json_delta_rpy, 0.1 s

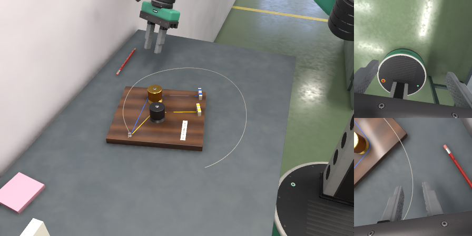R 108 -766 98, 32 -13 -94, -35 -94 1, 31. L 577 -28 287, 0 0 -100, 0 -100 0, 110. Camera 925 -415 603, -71 -24 -67, -32 95 1

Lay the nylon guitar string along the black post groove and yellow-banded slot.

{"right": {"position": {"x": 9.6, "y": -2.3, "z": -17.6}, "rotation": {"roll": 0.1, "pitch": -0.1, "yaw": 0.4}}, "left": {"position": {"x": 0.2, "y": -0.4, "z": -0.1}}}
